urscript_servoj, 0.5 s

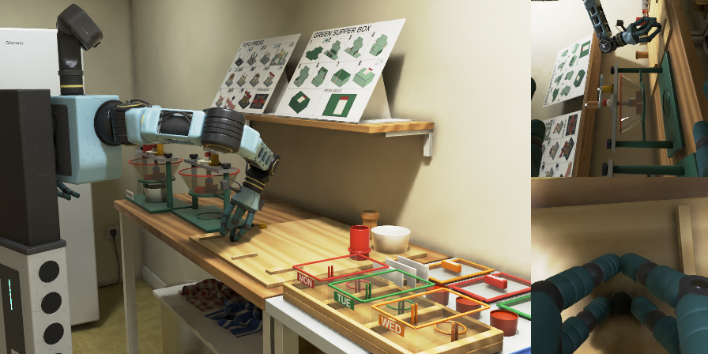R joints 95 84 -117 110 -74 90 137, 291 -359 37, -46 20 -87, 40 91 -1, 0, tips 18 -6 131, 19 7 131, -19 16 132, -19 -14 131. L joints 72 129 -129 130 -13 76 40, 164 236 155, 21 -98 3, 3 -3 -100, 112, tips 19 66 131, 19 -66 131, -19 -66 131, -19 66 131. Torso joints 718. Base. Camera -824 -1454 448, 75 65 -16, 65 -76 -1
servoj([1.6665, 1.4606, -2.0454, 1.9115, -1.2985, 1.5634, 2.3845]) # right
rq_move(255) # right
set_thumb([0.018, -0.006, 0.131]) # right
set_index([0.019, 0.007, 0.131]) # right
set_middle([-0.019, 0.016, 0.132]) # right
set_ring([-0.019, -0.014, 0.131]) # right
servoj([1.2530, 2.2548, -2.2445, 2.2732, -0.2251, 1.3279, 0.6898]) # left
rq_move(0) # left
set_thumb([0.019, 0.066, 0.131]) # left
set_index([0.019, -0.066, 0.131]) # left
set_middle([-0.019, -0.066, 0.131]) # left
set_ring([-0.019, 0.066, 0.131]) # left
set_torso([0.718])
set_base([0.000, 0.000, 0.0000])

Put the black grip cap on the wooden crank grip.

servoj([1.7355, 1.4278, -1.9655, 1.9049, -1.2551, 1.6687, 2.1467]) # right
set_thumb([0.018, -0.004, 0.130]) # right
set_index([0.019, 0.004, 0.130]) # right
set_middle([-0.019, 0.009, 0.130]) # right
set_ring([-0.019, -0.007, 0.129]) # right
servoj([1.2534, 2.2549, -2.2441, 2.2732, -0.2258, 1.3272, 0.6907]) # left
set_base([0.000, 0.000, -0.0001])
